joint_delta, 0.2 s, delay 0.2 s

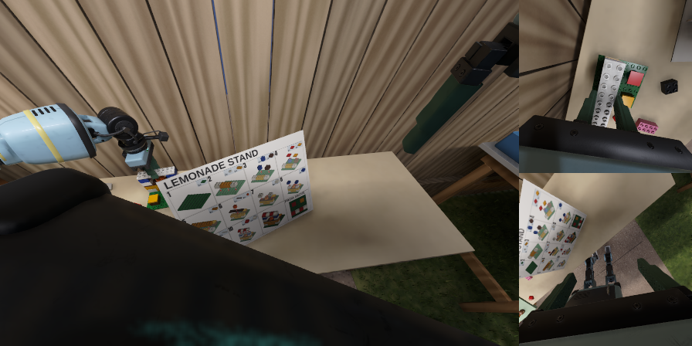R joints 128 33 -64 112 -58 116 -89, 336 -143 1252, 0 0 -100, 0 -100 0, 110. L joints 80 85 -78 103 -96 74 -38, 384 516 885, 0 0 -100, -84 -55 0, 31. Torso joints 465. Base. Head 20 52. Camera 145 25 1376, 58 21 -79, 34 -94 0

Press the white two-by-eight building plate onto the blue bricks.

L498501499502499498502512 B500500500
